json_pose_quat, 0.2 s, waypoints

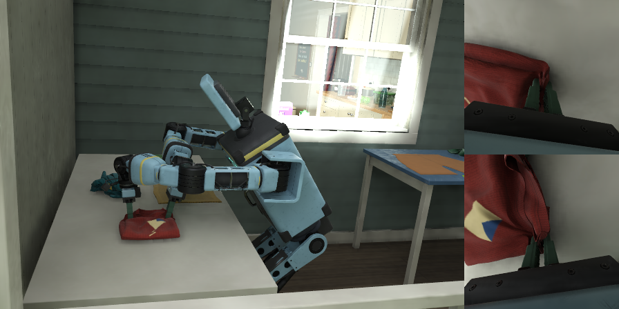R 464 109 821, 24 11 -96, 1 -99 -11, 9. L 611 114 820, -9 11 -99, 0 -99 -11, 9. Base. Camera 655 1716 1514, -25 -93 -26, -97 24 8
{"right": {"position": [0.464, 0.109, 0.821], "rotation": [0.056, -0.991, 0.000, -0.120], "gripper": 0.009}, "left": {"position": [0.611, 0.114, 0.820], "rotation": [0.055, -0.997, -0.003, 0.044], "gripper": 0.009}, "base": [0.000, 0.000, 0.000]}

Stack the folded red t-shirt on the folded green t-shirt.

{"right": {"position": [0.463, 0.111, 0.833], "rotation": [0.052, -0.992, 0.000, -0.119], "gripper": 0.004}, "left": {"position": [0.610, 0.116, 0.833], "rotation": [0.050, -0.998, -0.003, 0.041], "gripper": 0.005}}
